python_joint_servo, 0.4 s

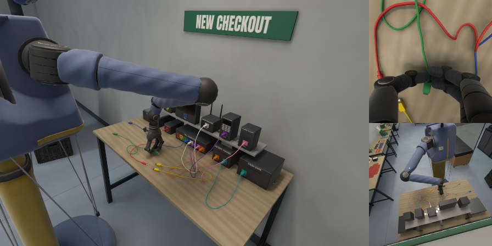R joints 80 43 -114 119 -66 -22 156, 557 -204 20, 1 0 -100, 99 14 1, 1, tips 0 -14 158, 15 5 159, -15 13 160. Torso joints 834. Base. Camera -145 -1050 787, 68 58 -45, 67 -74 6
arm.servo_j([1.402, 0.745, -1.991, 2.081, -1.149, -0.377, 2.715])
arm.gripper.move(0.001)
arm.move_thumb(0.000, -0.014, 0.158)
arm.move_index(0.015, 0.005, 0.159)
arm.move_middle(-0.015, 0.013, 0.160)
torso.move(0.834)
base.move(0.000, 0.000, 0.000)

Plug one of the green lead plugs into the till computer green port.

arm.servo_j([1.421, 0.745, -2.000, 2.091, -1.152, -0.365, 2.725])
arm.gripper.move(0.000)
arm.move_thumb(0.000, -0.012, 0.157)
arm.move_index(0.015, 0.004, 0.159)
arm.move_middle(-0.015, 0.010, 0.159)
